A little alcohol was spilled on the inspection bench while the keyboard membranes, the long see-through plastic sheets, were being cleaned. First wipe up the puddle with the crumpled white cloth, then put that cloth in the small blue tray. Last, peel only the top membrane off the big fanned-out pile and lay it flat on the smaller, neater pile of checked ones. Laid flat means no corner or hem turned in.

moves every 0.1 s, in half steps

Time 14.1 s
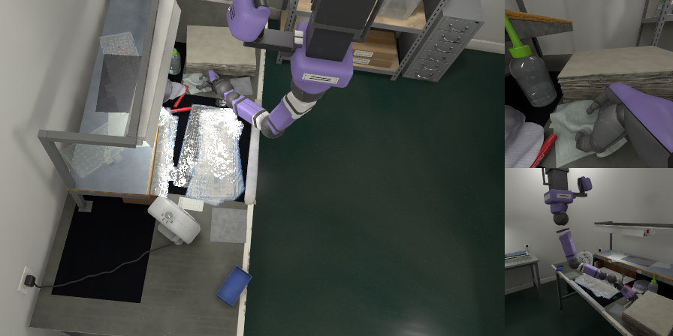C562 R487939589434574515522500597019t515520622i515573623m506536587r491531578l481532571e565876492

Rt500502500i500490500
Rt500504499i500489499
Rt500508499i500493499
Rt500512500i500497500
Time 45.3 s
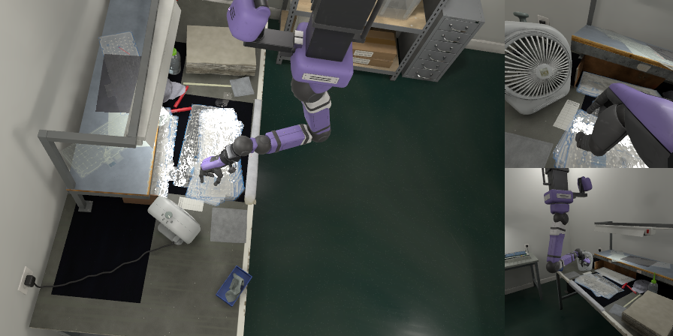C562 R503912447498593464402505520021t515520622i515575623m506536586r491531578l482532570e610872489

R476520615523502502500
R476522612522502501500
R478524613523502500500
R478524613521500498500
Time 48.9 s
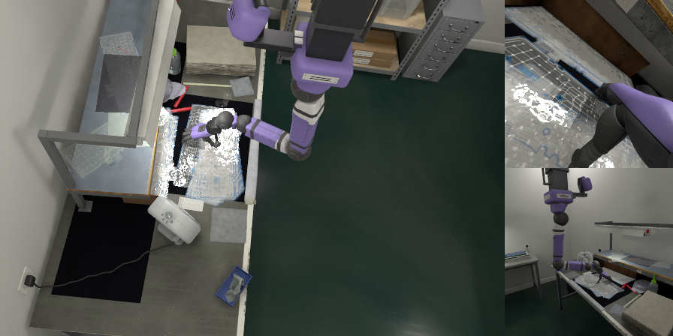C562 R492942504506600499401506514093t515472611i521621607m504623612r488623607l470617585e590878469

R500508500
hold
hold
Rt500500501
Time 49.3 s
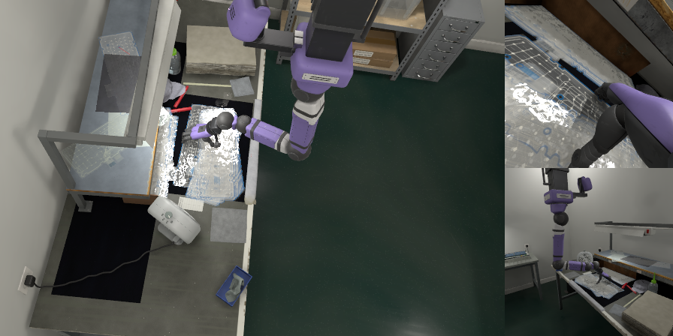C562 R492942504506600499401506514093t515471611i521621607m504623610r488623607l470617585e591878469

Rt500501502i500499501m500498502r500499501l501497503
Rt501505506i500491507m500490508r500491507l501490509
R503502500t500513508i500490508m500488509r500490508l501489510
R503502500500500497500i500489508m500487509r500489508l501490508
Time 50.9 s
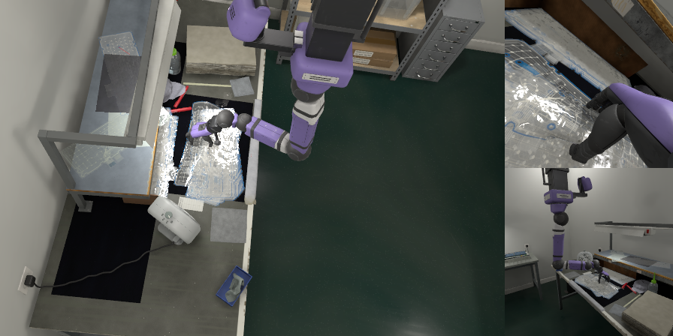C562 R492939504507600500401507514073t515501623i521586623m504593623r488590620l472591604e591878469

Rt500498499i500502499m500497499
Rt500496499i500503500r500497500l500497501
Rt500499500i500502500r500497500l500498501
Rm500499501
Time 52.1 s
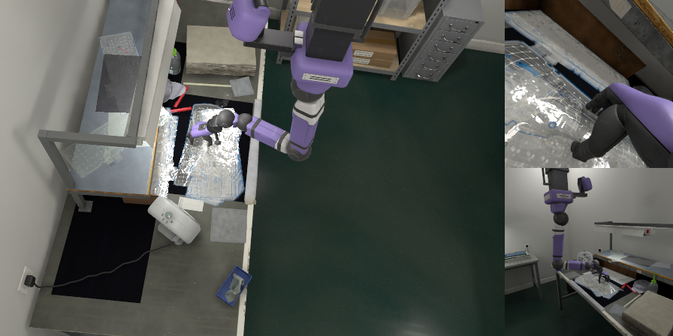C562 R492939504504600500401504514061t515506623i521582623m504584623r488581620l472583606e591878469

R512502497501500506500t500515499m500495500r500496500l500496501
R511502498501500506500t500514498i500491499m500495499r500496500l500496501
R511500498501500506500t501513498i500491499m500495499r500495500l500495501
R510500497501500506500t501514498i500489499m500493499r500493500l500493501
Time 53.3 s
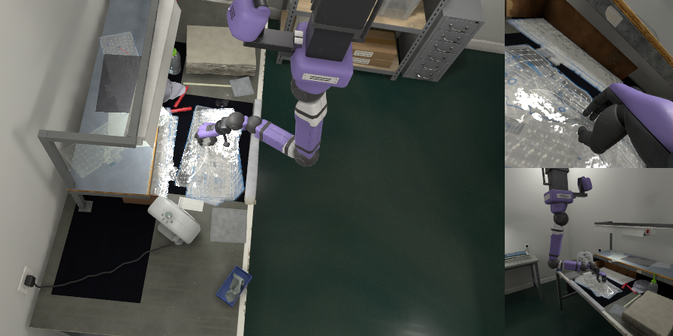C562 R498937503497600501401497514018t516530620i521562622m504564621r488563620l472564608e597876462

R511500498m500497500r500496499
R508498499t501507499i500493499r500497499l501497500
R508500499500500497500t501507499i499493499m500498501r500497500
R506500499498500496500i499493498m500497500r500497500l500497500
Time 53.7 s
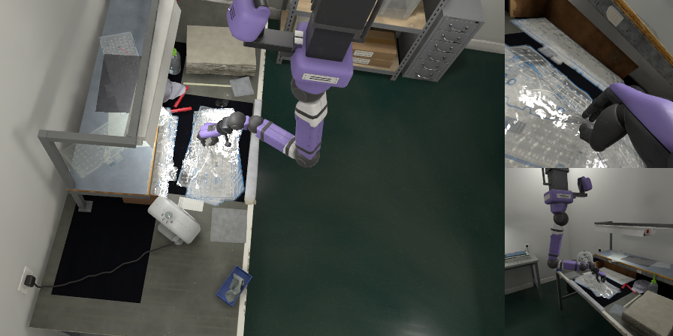C562 R500937503499600500401499514011t515534620i521559622m504561622r487559620l473561608e598876461

R503498500500500497500t501508498i499491498m500496500r500495500l500496500
R503494500t501508498m500496500r500495500l500496499
R501482498i500493498m500497500
R496470499t501507498i500493498m500496500r500497500l500497499
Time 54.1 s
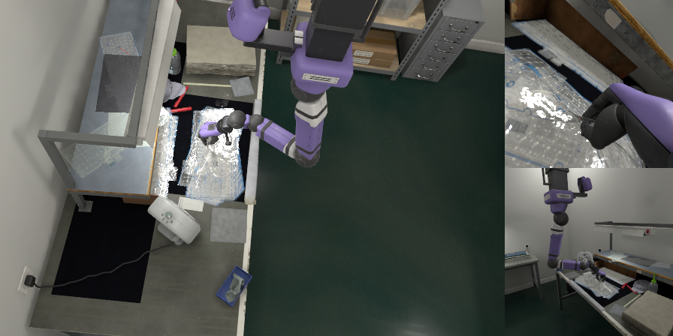C562 R500934502500600500401500514002t515539619i521554621m504557621r487554620l473556607e598876461

R491464498t501507498i500493497m500496499r500497500l500497500
R485462494500500503500t501507498r500497500l500497500
R477458488501498508500t501507498i499492497m500497500r500497500l500497500
R468458483502496511500
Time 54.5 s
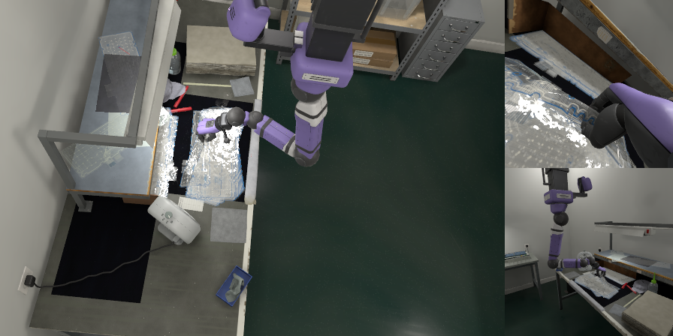C562 R496925500496600501401496513000t515540619i521554621m504554621r487552620l472552607e598876462

R462458481500496513500
R462458481500496513500
R469466484502498511500t501507498r500499500l500499500
R477476488501498508500m500498499
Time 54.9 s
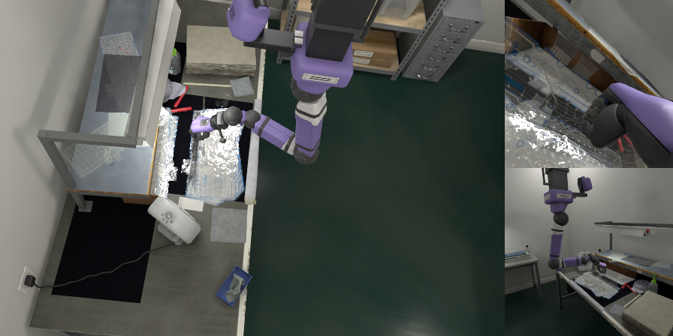C562 R488917497487599502401487511000t515540619i520553620m504553622r487550620l472551607e598876465

hold
R497496498i500492497r500499500
R500500500
Rt502507497
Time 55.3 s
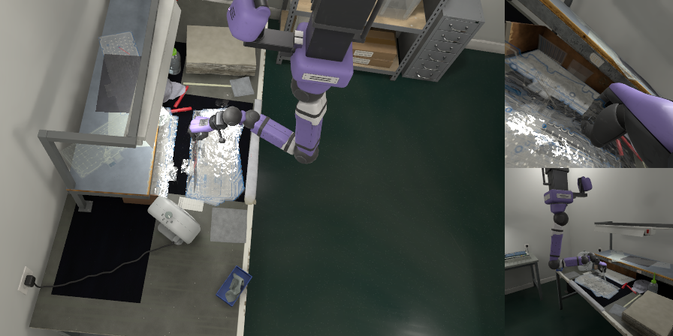C562 R487916496486599502401486510000t515540619i521553620m504553622r487549620l472551606e597876465

hold
hold
hold
hold
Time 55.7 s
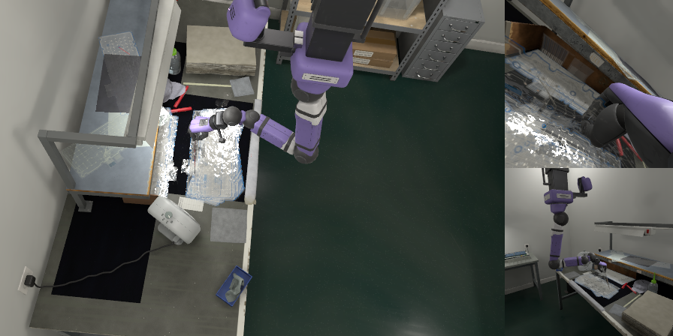C562 R487916496486599502401486510000t515541619i521553620m504553621r487549620l472551606e597876465

hold
hold
hold
hold
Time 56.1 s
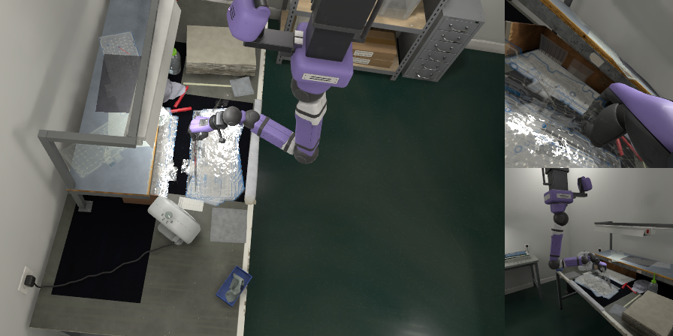C562 R487916496486599502401486510000t515541619i521553620m504553621r487549620l472551606e597876465

hold
hold
hold
hold
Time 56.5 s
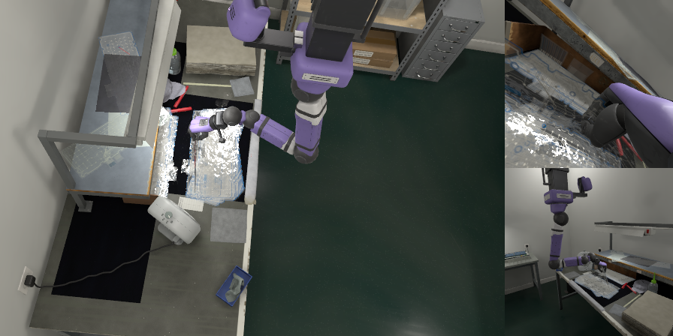C562 R487916496486599502401486510000t515541619i521553620m504553621r487549620l472551606e597876465

hold
hold
hold
hold
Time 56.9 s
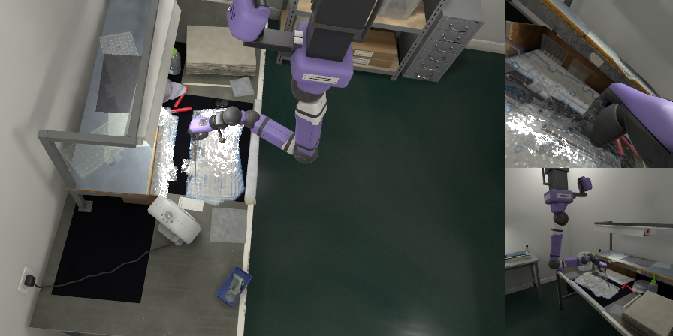C562 R487916496486599502401486510000t515541619i521553620m504553621r487549620l472551606e597876465

hold
hold
hold
hold
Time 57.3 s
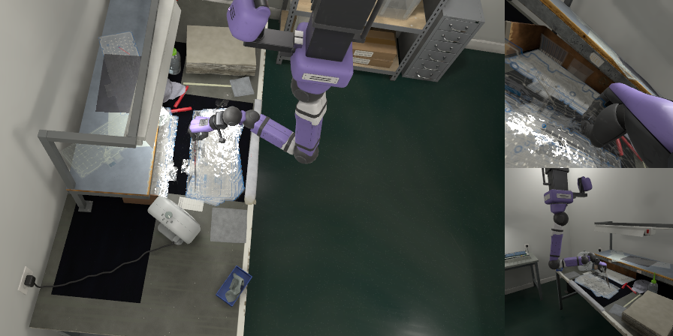C562 R487916496486599502401486510000t515541619i521553620m504553621r487549620l472551606e597876465

hold
hold
hold
R486492492501494506500
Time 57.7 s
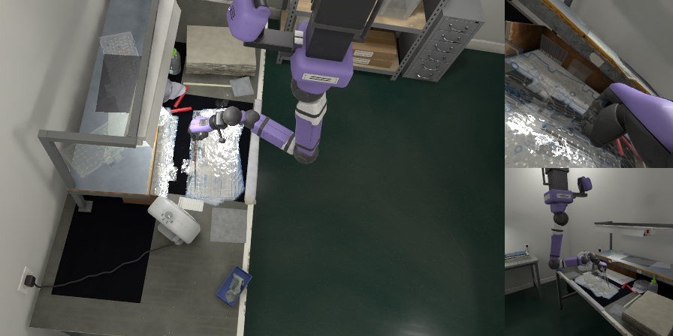C562 R487916496486599502401486510000t515541619i521553620m504553621r487549620l472551606e597876465

R472486481500488513500
R456482475500484517500
R449482472500482520500
R441486476500484523500
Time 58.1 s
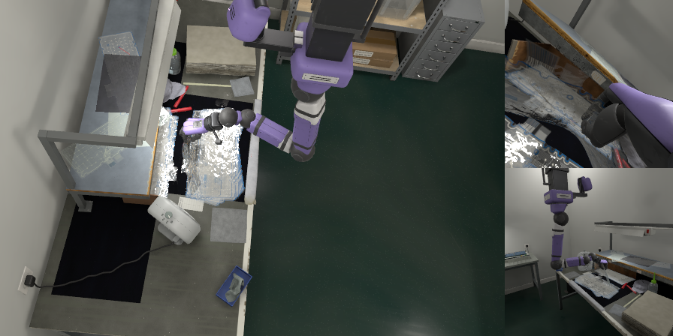C562 R477912490473596499404473497000t515540619i521553620m504552621r487549620l472551606e594877468

R439496482499488524500
R437508488499490524500
R438516493498492523500l500499500
R444524498498496523500
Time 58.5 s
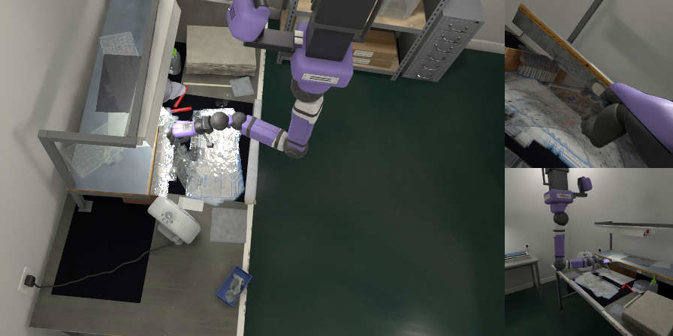C562 R463914488456590496411456491000t515540619i521552620m504552621r487549620l472551606e588878472

R454530501498498526500
R464536501498498526500
R468540503498500526500
R466538505498500523500
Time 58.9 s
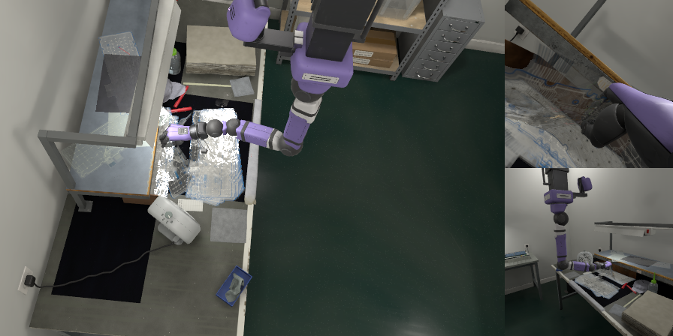C562 R454921488440580494421440492000t515540619i521552620m504553621r487549620l472550606e583879474

R468536503497500520500
R466536505498500519500t502507498
R469536502500500517500r501497498
R469532502498500516500
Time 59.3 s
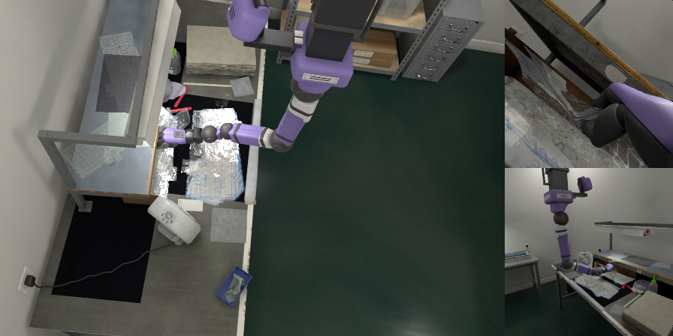C562 R446927489429570493430429492000t515541619i521553621m504554622r488548619l472550606e574879478

R472528501498500513500
R473524502497500510500
R476518502498500509500
R484508501m500497499
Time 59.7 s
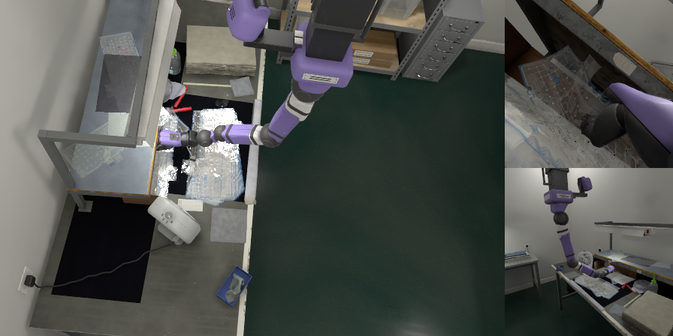C562 R440932490424564492436424493000t515540620i521553620m504553622r488547618l472550606e564877482

Rr500501500
R501502498500500500500
hold
hold
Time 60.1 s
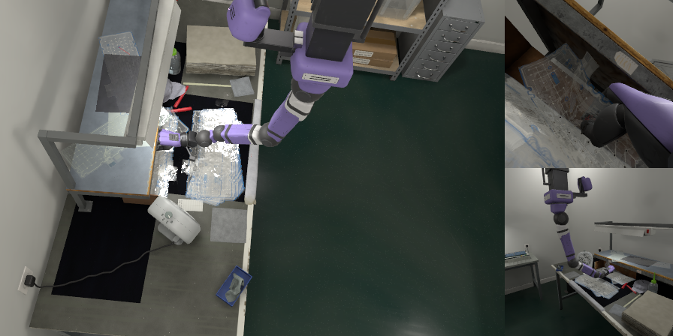C562 R440932489424564492436423493000t515540620i521553620m504553622r488548618l472550606e563877483

hold
Rr500501500
hold
hold
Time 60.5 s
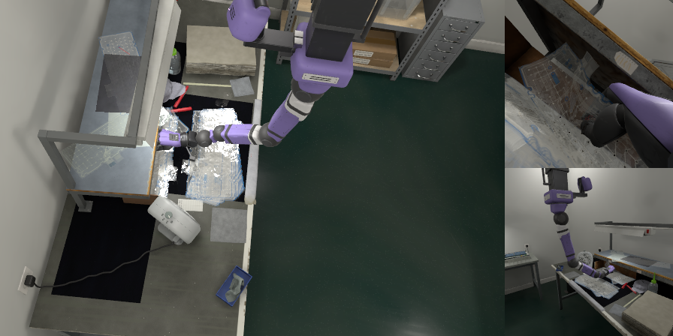C562 R440932489424564492436423493000t515540620i521553620m504553622r488549618l472550606e563877483

hold
Rr500501500
hold
R510492500
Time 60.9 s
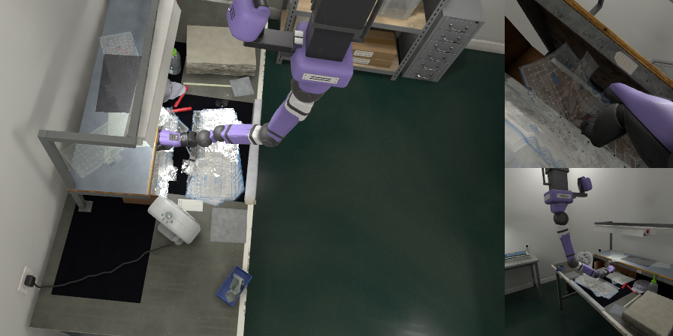C562 R440931489424564492436424493000t515540620i521553620m504553622r488550618l472550606e563877483

R521484498
R532478497r500501500
R535474496
R535470496500500497500
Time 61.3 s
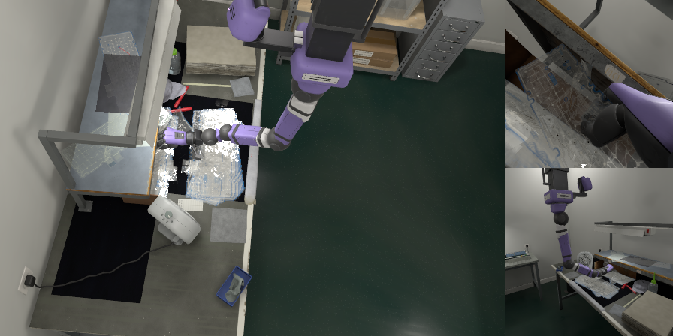C562 R447926489424565492436424493000t515540620i521554621m504553622r488550618l472550606e571879479

R536468495501500496500
R535466496501500496500r500501500
R534468498501500496500
R531466498500500497500
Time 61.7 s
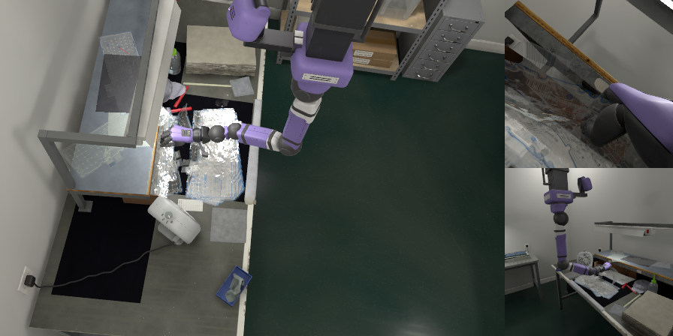C562 R455919488427568493433426493000t515540620i521553620m504553622r488551618l472550606e582879474

R531466496500500497500t501509497i500492497
R526470495500500497500r500501500
R521474498500500497500
R513484500m501497499
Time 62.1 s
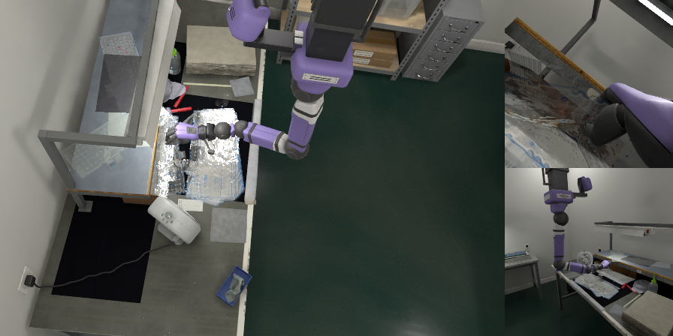C562 R460913488428569493431428493000t515541620i522553620m504552622r488552618l472550606e589878471

Ri499491497
Rr500501500
Rt501509496m500497499
Rt501510496i499491496m500496499
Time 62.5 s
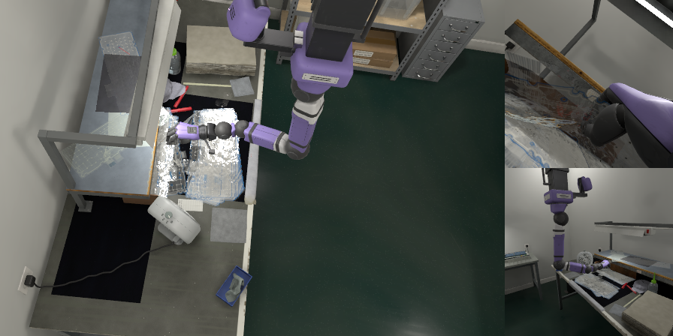C562 R460913488428569493431428493000t515540620i522552620m504552622r488553618l472550606e589878470

hold
Rr500501500
hold
hold
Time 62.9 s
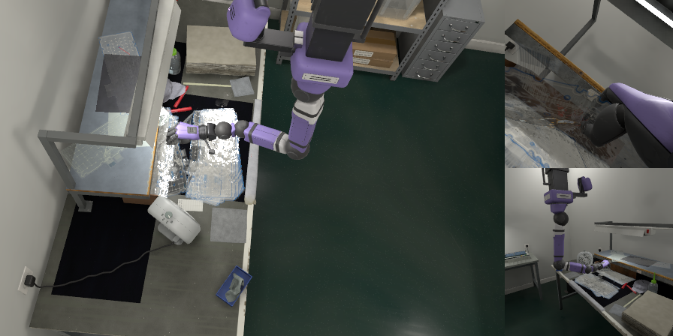C562 R460913488428569493431428493000t515540620i522552620m504552623r488554618l472550606e589878470

hold
Rr500501500
hold
hold
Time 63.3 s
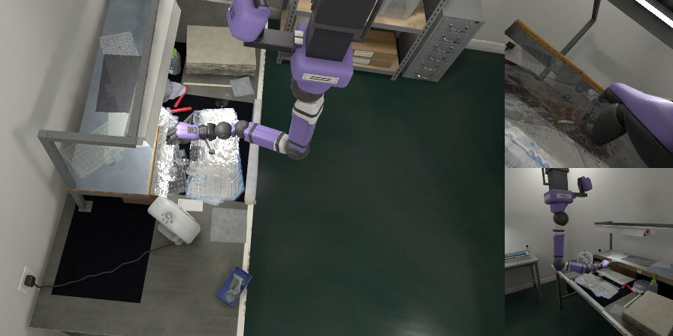C562 R460913488428569493431428493000t515540620i522552620m504552623r488555618l472550606e589878470

hold
Rr500501500
hold
hold
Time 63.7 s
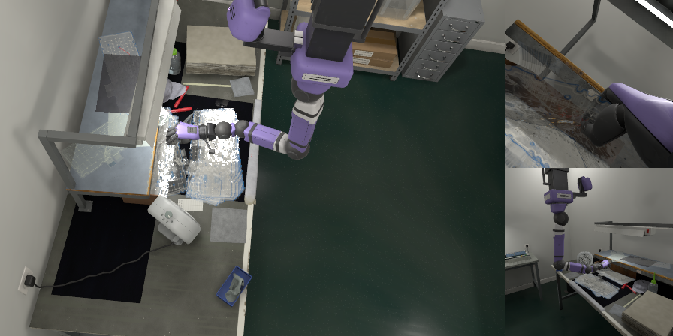C562 R460913488428569493431428493000t515540620i522552620m504552623r488556618l472550606e589878470

hold
R500500500502500501500r500501500
R500502500504496511500
R499504502509492522500
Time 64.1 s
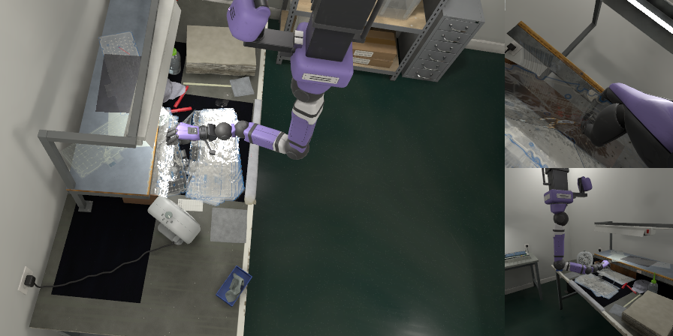C562 R460913487425565493435424490000t515540620i522552620m504552623r488556618l472550606e589878470

R499506504512490527500
R498508503513490530500r500501500
R492512504510494527500
R484516505506496519500
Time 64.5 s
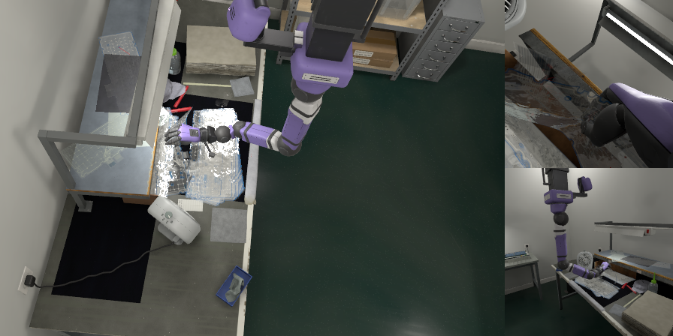C562 R459915488413549493453414480000t515540620i522552620m504552623r488557618l472550606e581879474

R476522505503498512500
R469526504501500508500r500501500
R468530503499502504500
R468528503497502500500
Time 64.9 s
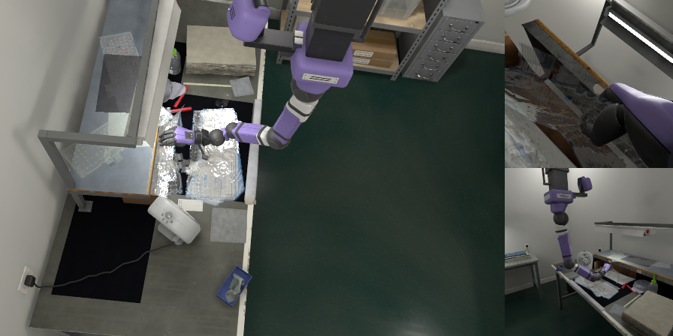C562 R452920489411544494457412480000t515540620i522552620m504552623r488558618l472550606e571878481

R468526503497504498500
R468522503495504496500r500501500
R470520503495504494500
R469520504493506492500
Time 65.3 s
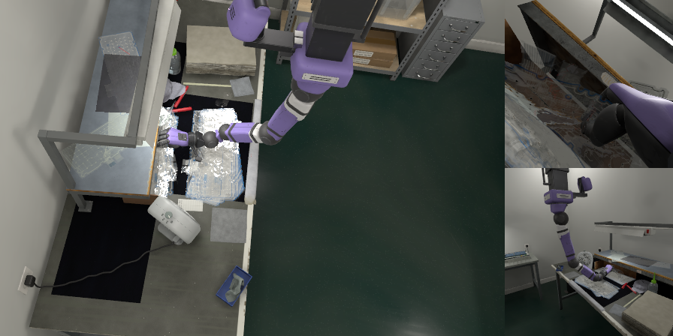C562 R445925490412547495454413485000t515540620i522552620m504552623r488559618l472550606e563877485

R470520503493506492500
R474516501495504494500r500501500
R486510502
hold
